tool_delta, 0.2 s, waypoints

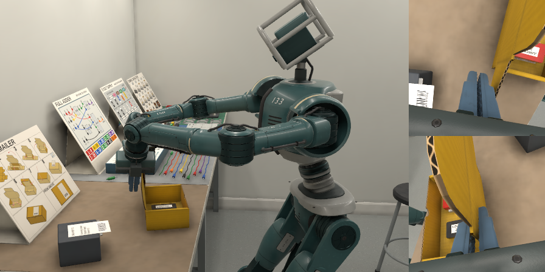R -215 511 1488, 20 63 -75, -98 8 -19, 7. L -214 495 1284, -15 93 35, 98 8 20, 3. Base. Camera 656, 0 25 97, 100 0 0

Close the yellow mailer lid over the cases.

R495500503500499501493 L494520497500500501504 B500500500
